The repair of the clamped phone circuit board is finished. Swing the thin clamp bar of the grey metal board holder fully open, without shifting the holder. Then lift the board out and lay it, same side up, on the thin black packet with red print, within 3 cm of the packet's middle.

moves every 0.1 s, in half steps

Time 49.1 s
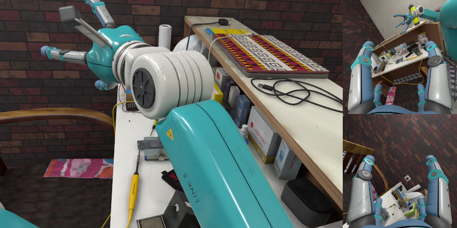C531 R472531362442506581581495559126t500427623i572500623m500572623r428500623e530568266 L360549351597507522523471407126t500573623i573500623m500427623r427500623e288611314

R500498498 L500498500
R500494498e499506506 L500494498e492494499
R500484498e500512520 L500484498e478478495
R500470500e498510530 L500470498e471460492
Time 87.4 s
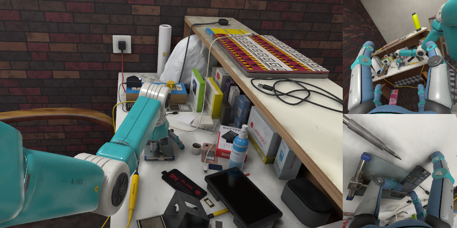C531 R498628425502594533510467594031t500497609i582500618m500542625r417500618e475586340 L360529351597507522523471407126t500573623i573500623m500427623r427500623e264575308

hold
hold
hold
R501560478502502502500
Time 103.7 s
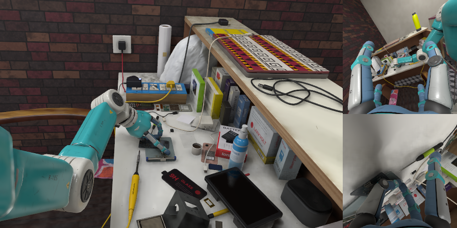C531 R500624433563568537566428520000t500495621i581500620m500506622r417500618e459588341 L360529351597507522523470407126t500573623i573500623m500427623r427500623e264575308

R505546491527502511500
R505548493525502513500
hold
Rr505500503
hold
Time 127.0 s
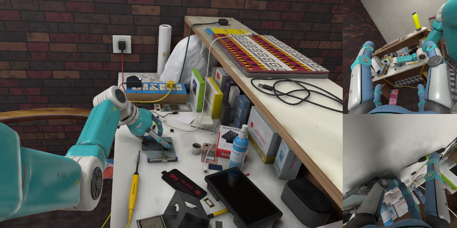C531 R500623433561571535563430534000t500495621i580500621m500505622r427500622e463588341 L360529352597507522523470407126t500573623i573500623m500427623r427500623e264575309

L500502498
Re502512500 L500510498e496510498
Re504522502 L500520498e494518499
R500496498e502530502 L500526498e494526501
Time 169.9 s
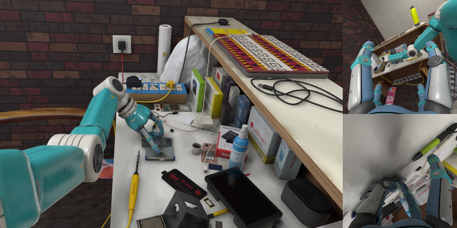C531 R500625434568573507573432500000t500501618i576500621m500509623r415500618e460588358 L360547351597507522523470407126t500573623i573500623m500427623r427500623e262591309

hold
hold
R504498499495502505500t500516486m500464466
R506490499494504513500t500510492i505500498m500471476r497500498
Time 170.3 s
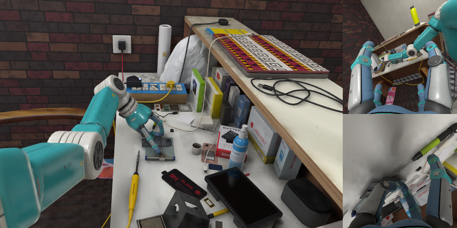C531 R500625434566575505575434500000t500501618i576500621m500508623r415500618e460586359 L360547352597507522523470407126t500573623i573500623m500427623r427500623e262591309

R508488499495504522500t500497500i513500493m500488492r493500495
R506490499499502528500t500488505i516500490m500503500
R504492499500502530500t500487505i514500491m500505501r491500492
R504496499498504530500t500490504i511500492m500506501
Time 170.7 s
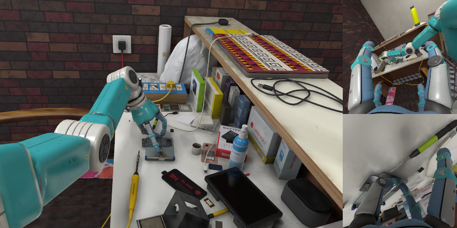C531 R501624434549587503587451500007t500489623i592500612m500510623r408500613e463582361 L360547352597507522523470407126t500573623i573500623m500427623r427500623e262591309

R506496499498504530500i506500495r494500495
R506496499500504530500r494500495
R506496499501504528500i501500499r497500497
R506496499499502528500r498500498
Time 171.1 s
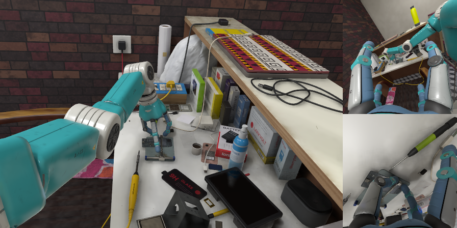C531 R501624434529596501596471497012t500487623i596500609m500513623r405500610e467575363 L360547352597507522523470407126t500573623i573500623m500427623r427500623e262591309

R504498499499500524500
R502500496500500518500r497500497
R500500498501500510500
Rt500501500
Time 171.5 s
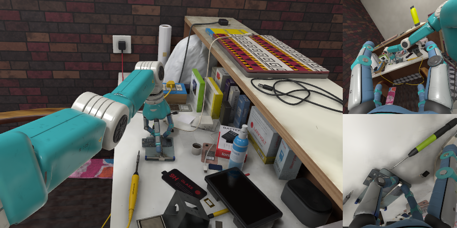C531 R501624434518598501598482498012t500487623i596500608m500513623r406500610e471569364 L360547352597507522523470407126t500573623i573500623m500427623r427500623e262591309

R500498498r498500498
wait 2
Rt500499500
R502498498t500505500m500496500
R502502498498500500500
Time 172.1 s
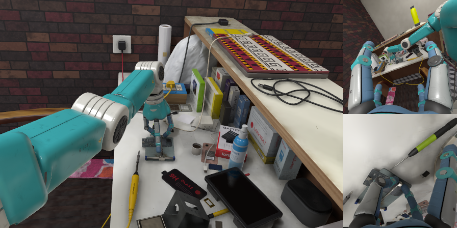C531 R502624434518598501598482498011t500488623i596500608m500513623r407500611e471570364 L360547352597507522523470407126t500573623i573500623m500427623r427500623e262591309

R504502499m500495500
Rt500502500m500498499
Rt500511493i497500502m500482489r499500499
Rt500522483i495500504m500470475r501500501
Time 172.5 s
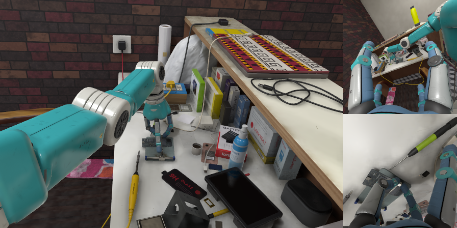C531 R502624434518598500598482498004t500492623i596500609m500510623r407500611e472567365 L360547352597507522523470407126t500573623i573500623m500427623r427500623e262591309

Rt500527477i495500504m500464466r504500503
Rt500525479i495500504m500465467r505500504
Rt500524481i495500504r505500504
Rt500523481i495500504r506500504
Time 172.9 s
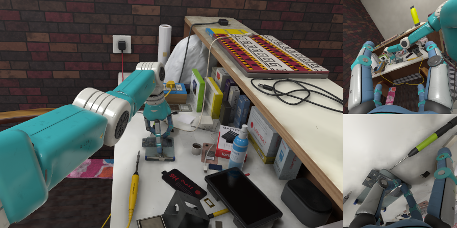C531 R502625434518598500598482498001t500495621i590500614m500509622r411500615e472567365 L360547352597507522523470407126t500573623i573500623m500427623r427500623e262591309

Ri494500504r504500503
hold
Ri494500503r502500501
R500498498i494500503r501500500
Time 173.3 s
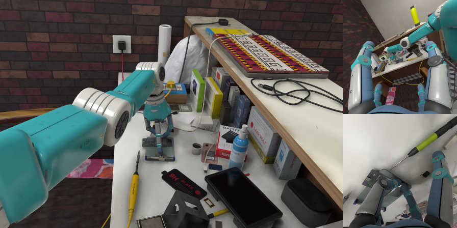C531 R502625434518598500598482498001t500495621i583500618m500509622r416500618e472567365 L360547352597507522523470407126t500573623i573500623m500427623r427500623e262591309

Ri494500503
Ri495500503r503500501
Ri496500502r505500503
hold
Ri498500501m500464466r506500503
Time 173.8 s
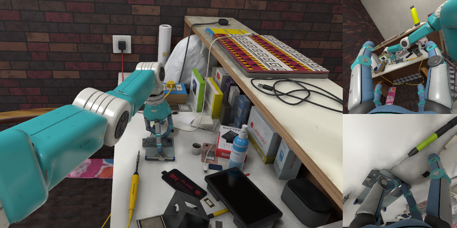C531 R502625434518598500598482498001t500495621i577500621m500509622r419500619e472567365 L360547352597507522523470407126t500573623i573500623m500427623r427500623e262591309

Rr504500502
R498498498498500498500
R496498498499500496500
R496500500499498496500
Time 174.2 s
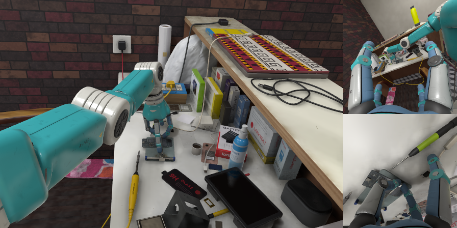C531 R502625434520598499598480498001t500495621i576500622m500509622r421500620e472567365 L360547352597507522523470407126t500573623i573500623m500427623r427500623e262591309

R494500499499498496500
R494500499499498496500
R494500499499498496500t500522483r502500501
R494500499
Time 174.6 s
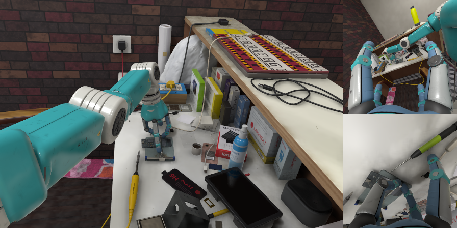C531 R501625434523597498597477500001t500495621i576500622m500510622r422500621e470567365 L360547352597507522523470407126t500573623i573500623m500427623r427500623e262591309

R494500497499500496500
R494502497499498490500
R494502499500496484500
R494502499498496482500
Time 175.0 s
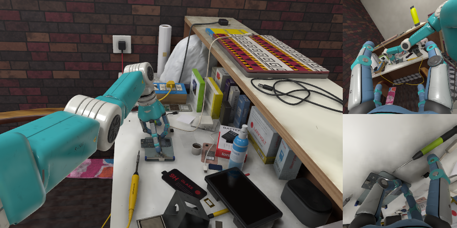C531 R500625434531595498595469501001t500496620i576500622m500510623r423500621e468571365 L360547351597507522523470407126t500573623i573500623m500427623r427500623e262591309

R496504498500496480500
R496506498502496480500
R496508498503498478500t500520485m500462464r501500500
R498508498501498478500
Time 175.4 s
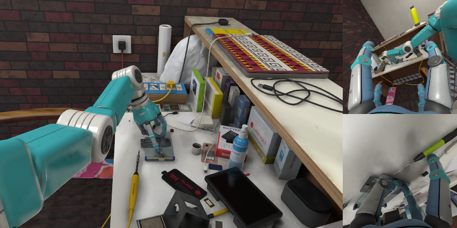C531 R500626434546589500589454503000t500497619i576500622m500511624r423500621e464577363 L360547351597507522523470407126t500573623i573500623m500427623r427500623e262591309

R497510496503498478500t500518486m500461462r502500500
R499512496503498476500
R499512496502498480500t500516489m500460461
R498510498501500490500
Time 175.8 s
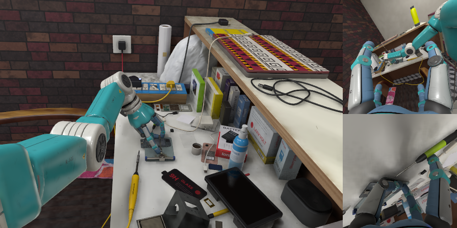C531 R499626434559581502581441503000t500499618i576500622m500512624r423500621e461582361 L360547351597507522523470407126t500573623i573500623m500427623r427500623e262591309

hold
Rt500514490m500460459
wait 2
R502512496506500497500t500513491m500459458
R503516494513500494500
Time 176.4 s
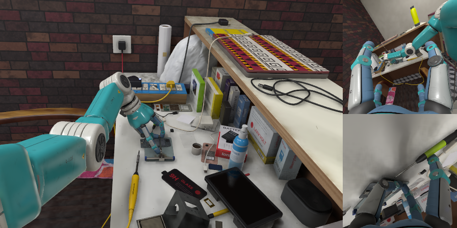C531 R499626434560580503580440502000t500499619i576500622m500512624r423500620e461583360 L360547351597507522523470407126t500573623i573500623m500427623r427500623e262591309

R503522492517498494500
R503526490519498494500t500519484m500461463r501500501
R505534489519500496500m500463465
R505538489518502498500t500521481m500467469r501500501
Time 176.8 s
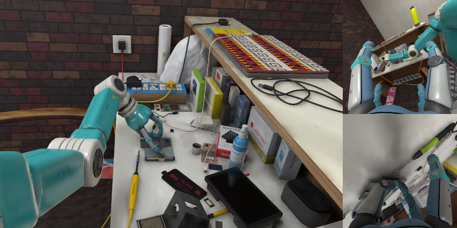C531 R499625434565575509576435498000t500496621i576500622m500507621r421500620e460589357 L360547351597507522523471407126t500573623i573500623m500427623r427500623e262591309

R505542489525502497500
R508544487527502497500
R507548489524500501500
R507550489522500505500
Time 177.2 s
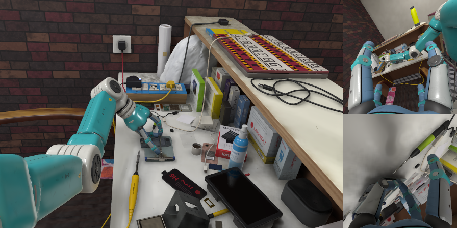C531 R499624433569571512572431495000t500496621i576500622m500506622r421500619e460592355 L360547351597507522523470407126t500573623i573500623m500427623r427500623e262591309

hold
hold
hold
R507548491525502497500
R505546491526504487500
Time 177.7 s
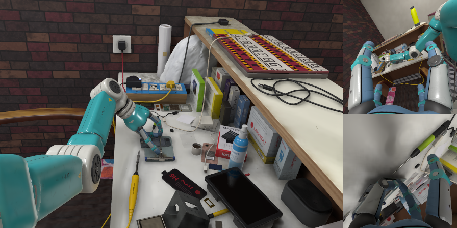C531 R499624433571570512570429495000t500496621i576500622m500506622r421500619e460592355 L360547351597507522523471407126t500573623i573500623m500427623r427500623e262591309

R503544492526504483500
R503544492526504483500
R503540494528504485500
R505538495530504488500
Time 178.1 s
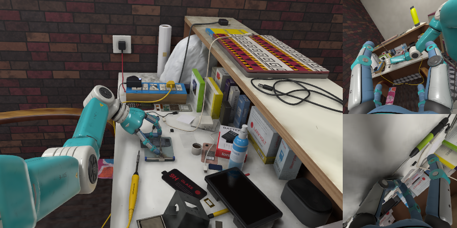C531 R499624433581558512559420491000t500496620i576500622m500506622r420500619e458593354 L360547351597507522523471407126t500573623i573500623m500427623r427500623e262591309

R505538495530504488500
R504538497530506488500
R502538496531504490500
R502536498533502492500
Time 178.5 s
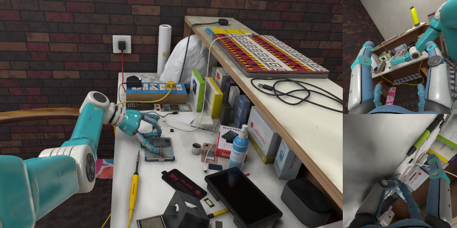C531 R499623433587548513549414486000t500496620i576500622m500506622r420500619e457593354 L360546351597507522523471407126t500573623i573500623m500427623r427500623e262591309

R504538500535504492500
R504538500537504493500
R502536502541504495500
R502534502545504497500
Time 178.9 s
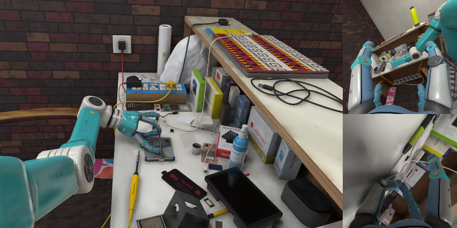C531 R499621433591539514541411479000t500496620i576500622m500506622r419500619e456593354 L360546351597507522523471407126t500573623i573500623m500427623r427500623e262591309

R501536504542502501500
hold
R501542504
hold
hold
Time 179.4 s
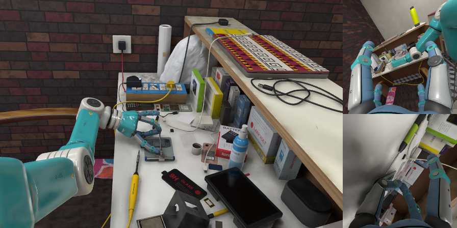C531 R499621433592536516539411475000t500496620i576500622m500506622r419500619e456594354 L360546350597507522523471407126t500573623i573500623m500427623r427500623e262591309

hold
R504538502537498511500
R504532500540498515500
R504530499540498517500
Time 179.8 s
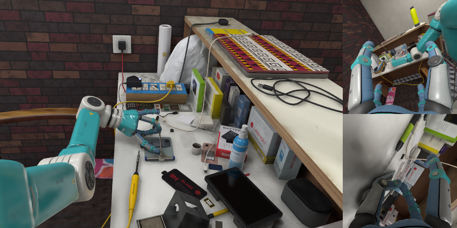C531 R499619433590539518543414471000t500496620i576500622m500506622r420500619e457596352 L360546351597507522523471407126t500573623i573500623m500427623r427500623e262591309

R504530499538496517500
R502528498538496517500
R502526498536496517500
R502524498534496516500
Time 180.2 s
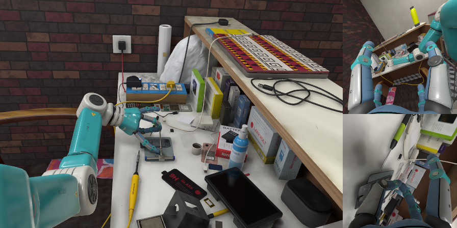C531 R499618432586544525550421465000t500496620i576500622m500506622r419500619e459601348 L360546351597507522523471407126t500573623i573500623m500427623r427500623e262591309

R502522496532496518500
R502520496532496518500
R503518494532496516500
R501516494530496516500
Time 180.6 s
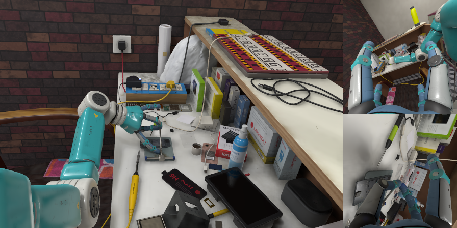C531 R500616431581548533558429460000t500496620i576500622m500506621r418500618e460605344 L360546351597507522523471407126t500573623i573500623m500427623r427500623e262591309

R501516494528496516500
R500518496
R500522498517500508500
hold
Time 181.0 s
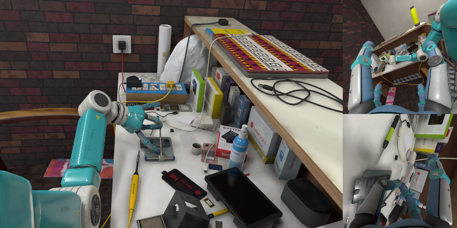C531 R500615431579549537561433458000t500496620i576500622m500505621r418500618e461607341 L360546351597507522523471407126t500573623i573500623m500427623r427500623e262591309

hold
hold
R500520498517500508500
R502516496521496513500
R503514494523494513500
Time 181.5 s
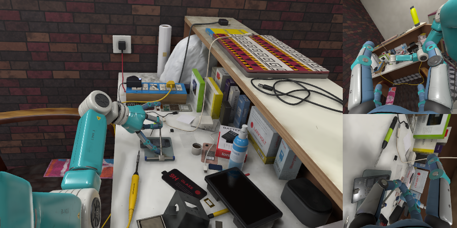C531 R500614430577550540564436457000t500495620i576500622m500505621r418500618e462608340 L360546351597507522523471407126t500573623i573500623m500427623r427500623e262591309

R503512494523494513500
R503510494523494513500
R503508494523494511500
R503506492523494509500
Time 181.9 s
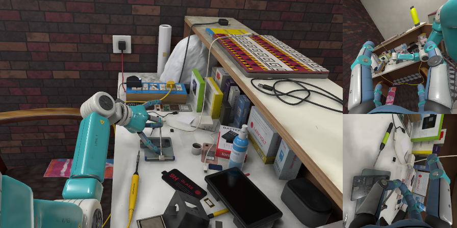C531 R500612430572550548570444455000t500495620i576500622m500505621r418500618e463611336 L360547351597507522523471407126t500573623i573500623m500427623r427500623e262591309

R501504492521494509500
R501506494515496508500
Rr503500502
hold
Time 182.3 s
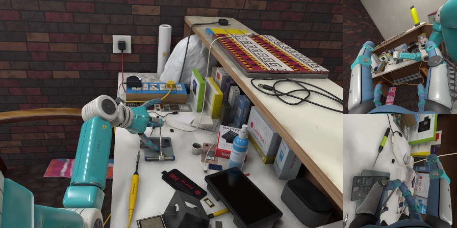C531 R500612429568549554573450453000t500495620i576500622m500505621r423500621e463613333 L360547351597507522523470407126t500573623i573500623m500427623r427500623e262591309

hold
hold
R502504496508498501500
R503502494512496501500e513512477
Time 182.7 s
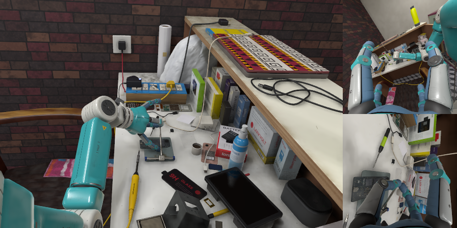C531 R500612429568548555573451452000t500495620i576500622m500505621r426500622e464614332 L360547351597507522523470407126t500573623i573500623m500427623r427500623e262591309

R503502494516494502500
R503500494516494502500
R503500494514494502500
R505500495514494502500
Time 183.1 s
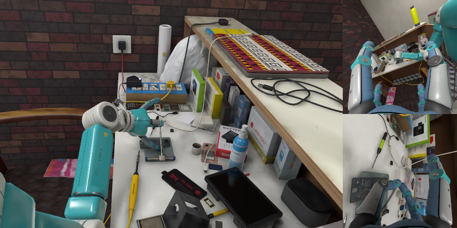C531 R500611428565543562575455452000t500495620i576500622m500505621r427500623e466616328 L360547351597507522523470407126t500573623i573500623m500427623r427500623e262591309

R505498495516494502500
R503498494516494502500
R503496492516494500500
R503496492518494500500
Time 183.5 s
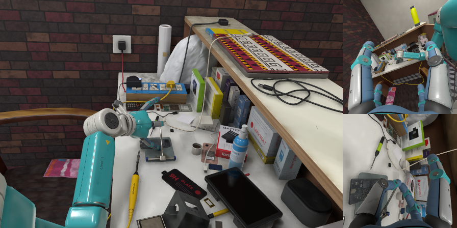C531 R500610427563537569578460451000t500495620i576500622m500505621r427500623e467618324 L360547352597507522523470407126t500573623i573500623m500427623r427500623e262591309

R503494492518494500500
R501494492516494500500
hold
hold
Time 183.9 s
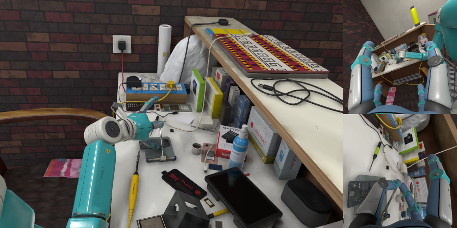C531 R500609426560530574579465450000t500495620i576500622m500505621r426500623e468620319 L360547352597507522523470407126t500573623i573500623m500427623r427500623e262591309

hold
R506498497502500500500
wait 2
R506500497
R506502497 L504490497
Re501486492 L504480497e498482498
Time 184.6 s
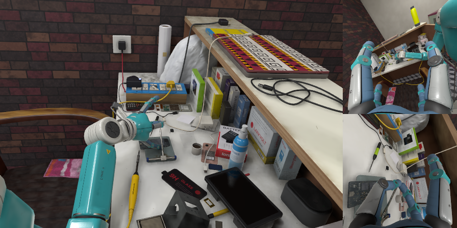C531 R500609426560530574579465450000t500495620i576500622m500505621r426500623e468620319 L360546352597507522523470407126t500573623i573500623m500427623r427500623e262590310

Re499476488 L504472497e499470494
Re496470487 L502468496e499466494
Re493472489 L498468500e499468494
R500500500e495474491 L500470500e500470496
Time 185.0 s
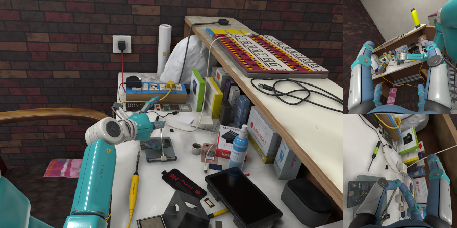C531 R501609426560530574579465450000t500495620i576500622m500505621r427500623e467614317 L360540351597507522523470407126t500573623i573500623m500427623r427500623e262583309

R500498498e497478494 L500476498e500476496
Re499486496 L500484498e500486498
L500494500e500494498
hold
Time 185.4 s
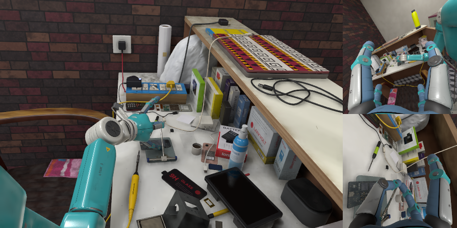C531 R501609426560530574579465450000t500495620i576500622m500505621r427500623e467611316 L360537351597507522523470407126t500573623i573500623m500427623r427500623e262580308

hold
hold
R500496498506500501500
R500494496512498501500
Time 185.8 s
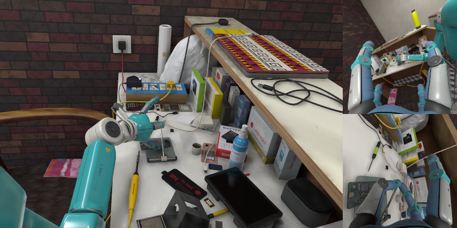C531 R501609426560528575579467449000t500495620i576500622m500505621r427500623e467611316 L360537352597507522523470407126t500573623i573500623m500427623r427500623e261580308

R500494496514498502500
R500494496514498502500
R500494496516498502500
R499494496516498500500
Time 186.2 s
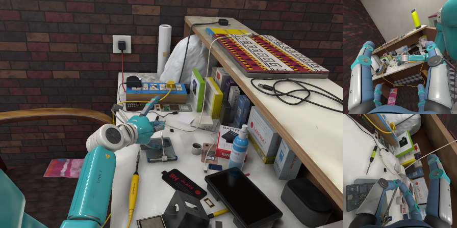C531 R501608425558521578581473447000t500496620i576500622m500505621r426500623e466612313 L360537352597507522523470407126t500573623i573500623m500427623r427500623e261580308

R499494496516498500500
R500494496514498502500
R500496498510500501500
Rt500520485i499500500m500471473
